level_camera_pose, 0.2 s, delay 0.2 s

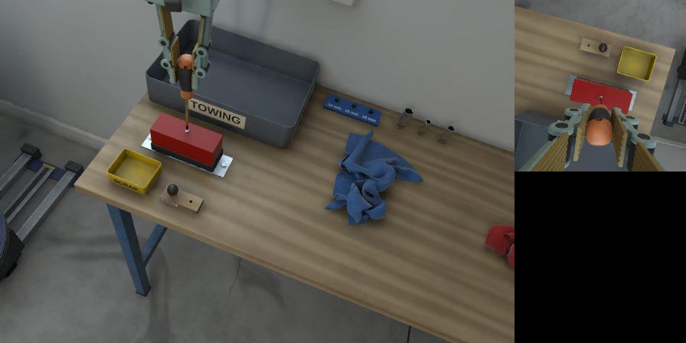R -71 564 621, 0 100 0, -97 0 24, 32. Camera 825, 10 81 57, 99 -12 0
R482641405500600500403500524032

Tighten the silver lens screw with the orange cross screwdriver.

R482642405500600500404500471001
